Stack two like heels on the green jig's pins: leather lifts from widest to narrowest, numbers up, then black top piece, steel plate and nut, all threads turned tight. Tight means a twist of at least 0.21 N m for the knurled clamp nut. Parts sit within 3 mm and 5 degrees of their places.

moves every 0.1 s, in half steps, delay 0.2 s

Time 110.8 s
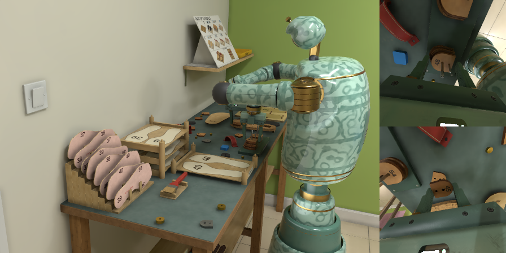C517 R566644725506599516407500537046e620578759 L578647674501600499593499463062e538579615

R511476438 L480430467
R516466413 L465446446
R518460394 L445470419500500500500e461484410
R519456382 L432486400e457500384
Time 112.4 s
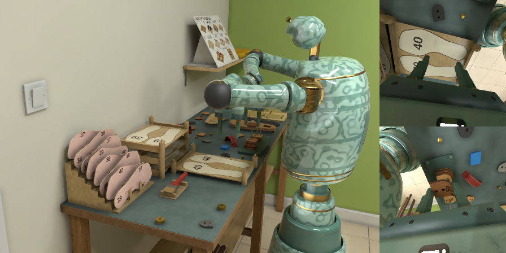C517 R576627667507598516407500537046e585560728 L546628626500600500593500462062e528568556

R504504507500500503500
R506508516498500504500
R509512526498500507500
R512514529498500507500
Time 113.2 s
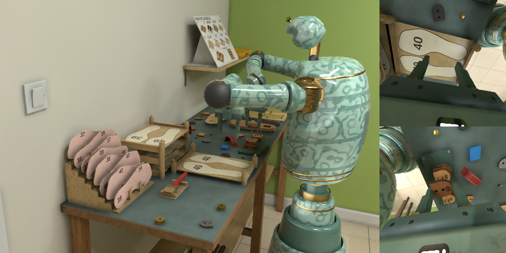C517 R578630673501599514407496537046e589563735 L546628626500600499593500463062e528568556

R502514499
R502516499
R500516500
R500514500
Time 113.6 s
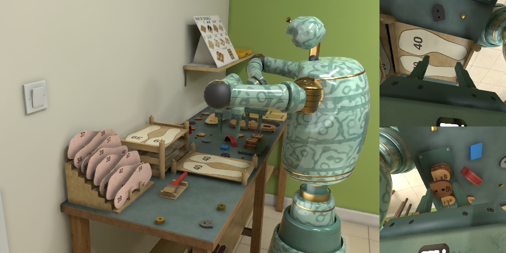C517 R578634675500599514407495537046e590566737 L546628626500600499593500463062e528568556

hold
hold
hold
R504502502
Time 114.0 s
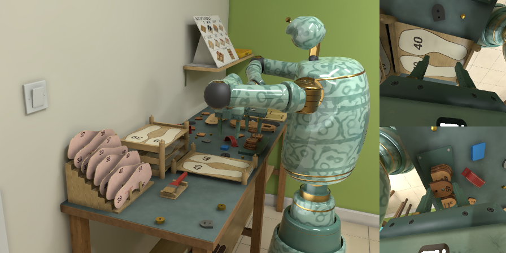C517 R578636675500599514407495537046e590569737 L546628626500600499593500463062e528568556

R506508500
R504516502
R503524500502500499500
R502534499503500495500
R502536499504500489500
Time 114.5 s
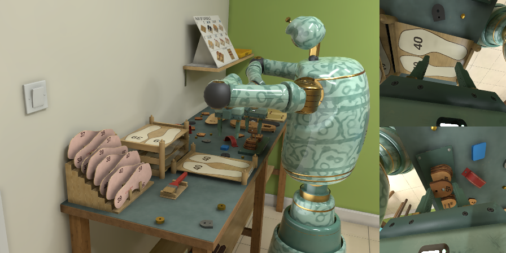C517 R578637675500599514407494537046e590570737 L546628626500600499593500463062e528568556

R500530500504500489500
R500522500503500495513
hold
R500502500500500500500
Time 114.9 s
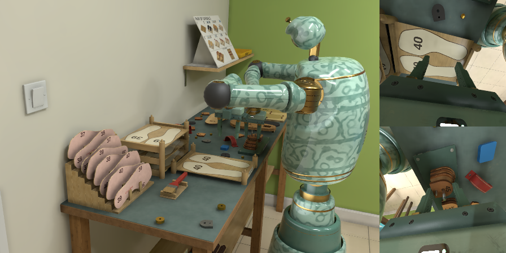C517 R578645675505598517407499537046e588574735 L546629626500600499593500463062e528568557

hold
hold
R502498499
R502492499
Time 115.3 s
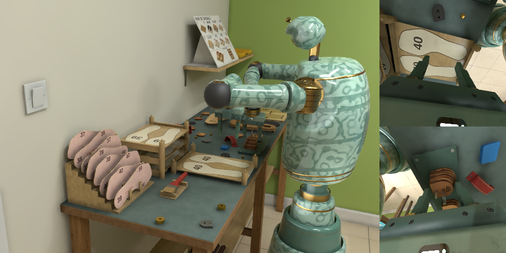C517 R578646675506598517407499537059e588575734 L546628626500600499593500463062e528568556

R500476500
R500458500e503472503 L501500502500502500500
R497440503500502500500 L501504510500510500500
R491430508498508501500 L501510520500524500497
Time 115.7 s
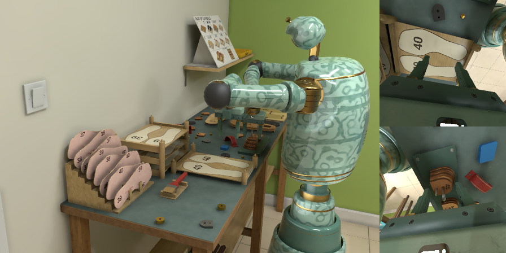C517 R578643675506598517407499537059e588573734 L546628626500600499593500462062e528568556

R472436523498518504500 L501518538500544500500
R454452541498532507500 L501526554501562502500
R431478561496548508500 L501532567501578502500
R417498572498558510497e532510535 L499536574500588500495e497560568
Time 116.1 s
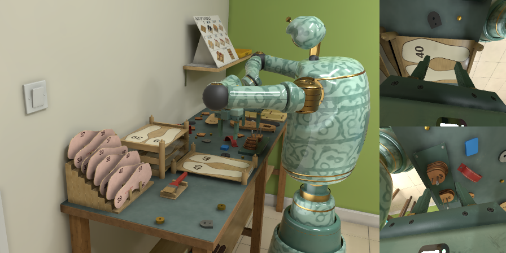C517 R574630678505599516411498545059e590564737 L546631632500600499582499442059e527571561

R409514579498564510500 L501538575502588499500
R406524581496566511500 L501536570503584500500
R406530581496566511500 L502528558501570502500
R409532582495566509500 L502520546501554502500
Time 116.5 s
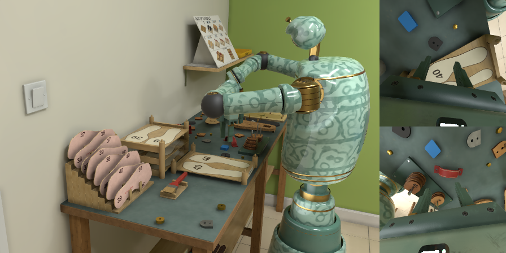C517 R557630693505599511437495578056e597564743 L546639647501600499534499406054e527582575

R406532581495566509500 L501512526501530502500
R406532581495566509497
R408532577495564507500 L500500500
R414530572495562507500
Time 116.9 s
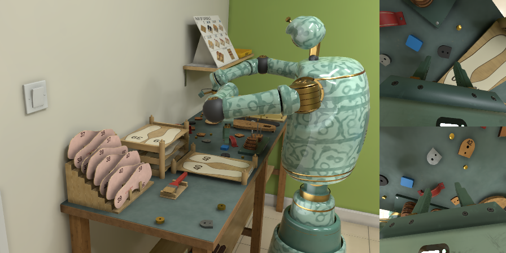C517 R538636710503600505480496598055e597569745 L546643655500600499502499400054e528588584

R429526562497552505500
R446520548498538504500
R469512526500520503500
R488504507500508503500
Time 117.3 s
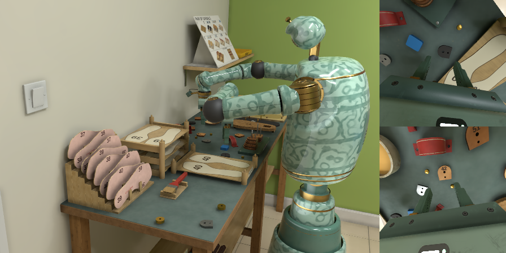C517 R523641723501600500517499599053e592574739 L545643655500600500503500400054e528588584

hold
R502500499
hold
R502508499 L502508499
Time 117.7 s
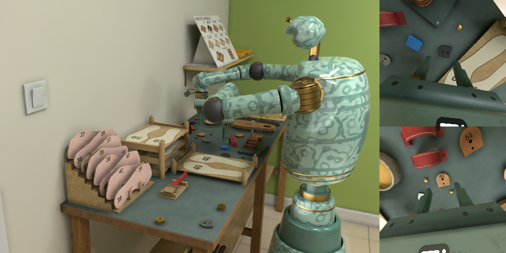C517 R519642726500600499526501596053e590576737 L546643655500600500503500400054e528588584

R500514497 L503520497
R500528497 L502536496
R502538499 L503548495
R503548500 L503554495500502500500
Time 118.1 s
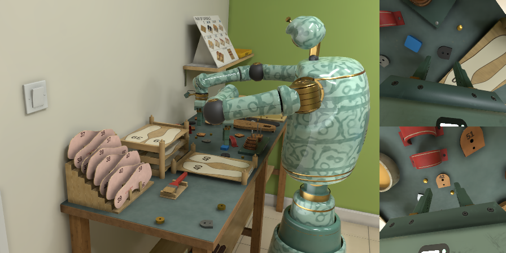C517 R519645726499600500526500597053e590577736 L546646654500600500503500400054e529590584

R501548502 L505550496
R502544499 L503540497
R502536499 L502530499
R502528499 L502522499
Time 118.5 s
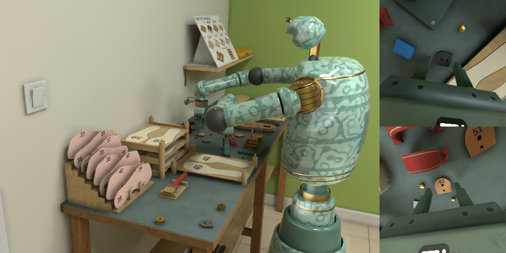C517 R519655726500600500526500597053e589582735 L546656653500600500502500400054e530597583

R500520500502500499460 L503516500502500499460
R500510500502500499460 L503508500502500499460
R500502497500500500460 L500502500500500500460
L500500500500500500490
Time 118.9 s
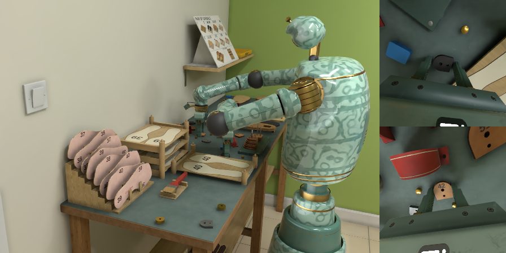C517 R519660726500600500526500597041e588586733 L547661653501600500502500400041e532601583

L500500500500500500490
R502496499 L500494500501500502490
R500488500 L500486500501500502490
R500474500 L500470500500500500500e496488501
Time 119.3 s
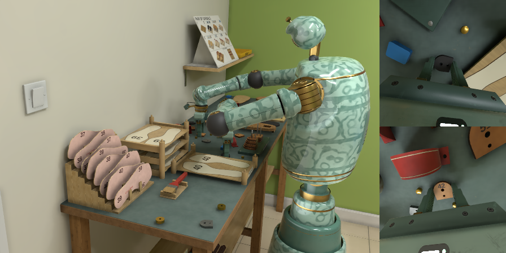C517 R519660726500600500526500597041e588586733 L547661653501600500502500400038e532601583

R502462499 L500454497
R502452499 L496436493
R502446499 L488424486
R509446492 L474422469
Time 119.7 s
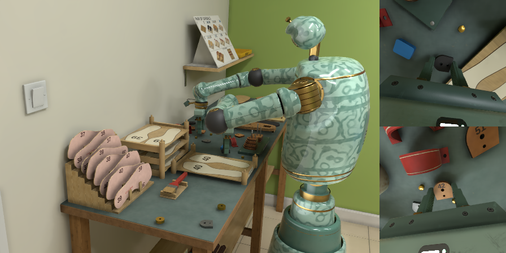C517 R519655726500600500526500597041e589584734 L546655653500600500502500400038e531598582

R520450483e515462521 L460424450
R540456464500502500500 L446430433
R562462443500504500500 L440438425
R580468425499506498500 L446450433
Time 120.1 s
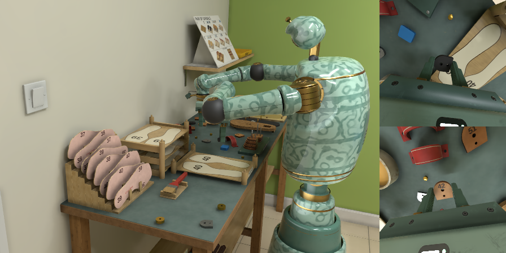C517 R521644724500600500526500596041e591577738 L540638646500600501502501400038e527587576

R591470416499506498500 L459462448
R596472412499506498500 L477480472
R598472412499506498500
R597472410 L499500498
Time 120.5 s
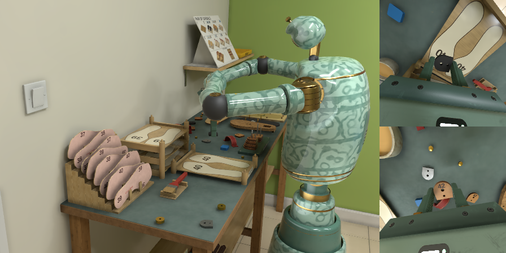C517 R535638710499600501530500595041e598569745 L530629634501600501502501400038e527579562

R597474410499506496500
R596474412499506496500
R591474416499506498500
R577478430499504498500
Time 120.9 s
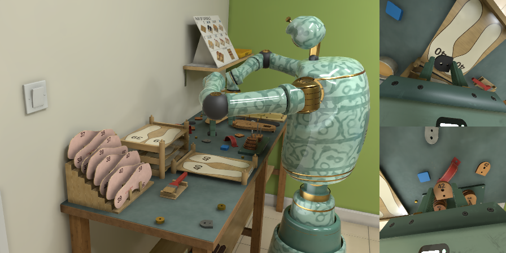C517 R558632690499600501534500594041e601562746 L529628633501600500502500400038e527579561

R557484447499504498500
R531492469
hold
R503500497
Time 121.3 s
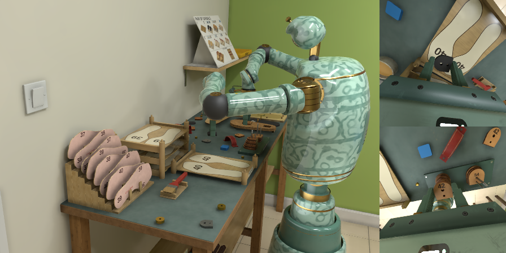C517 R572628677499600500537500593041e598555742 L529628633500600500502500400038e527579561

hold
hold
hold
R506502498500500503500
R513506494498500504500
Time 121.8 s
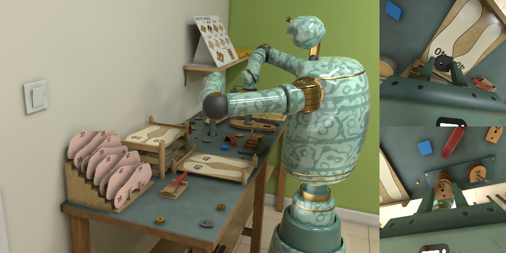C517 R572628677500600500537500593041e597554742 L529628633500600500502500400038e527579561

R521510490498500507500
R525512489496500508500
R524514491
R518514493497498505500
